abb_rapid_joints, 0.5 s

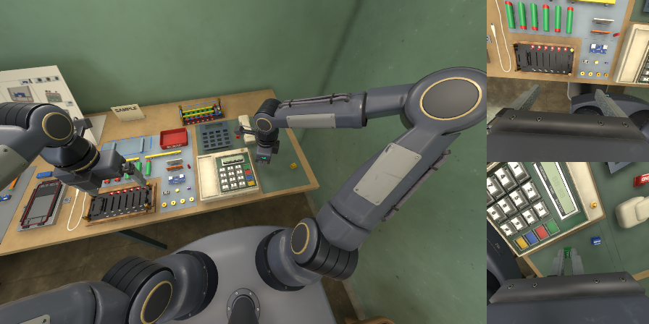R joints 27 28 51 117 -46 63 -18, 379 -155 49, 0 0 -100, 93 -36 0, 12. L joints -28 -11 -19 115 -24 79 15, 301 265 178, 0 0 -100, 0 -100 0, 110. Torso joints 408. Base. Head -12 57. Camera 40 -14 607, 53 -11 -84, -20 -98 0
T_ROB_R: MoveAbsJ [26.8,28.2,51.4,116.7,-46.1,63.3,-17.9], vmax, fine, tool0;
T_ROB_R: g_MoveTo 12.4;
T_ROB_L: MoveAbsJ [-27.6,-10.9,-18.5,115.4,-23.7,79.5,14.8], vmax, fine, tool0;
T_ROB_L: g_MoveTo 110.0;
Set_torso [408.5];
Set_base [0.0,0.0,0.0];
Set_head [-11.6,57.2];

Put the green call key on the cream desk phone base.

T_ROB_R: MoveAbsJ [16.1,22.9,41.5,114.6,-37.8,63.0,41.1], vmax, fine, tool0;
T_ROB_R: g_MoveTo 10.4;
T_ROB_L: MoveAbsJ [-27.6,-10.9,-18.5,115.4,-23.7,79.4,14.8], vmax, fine, tool0;
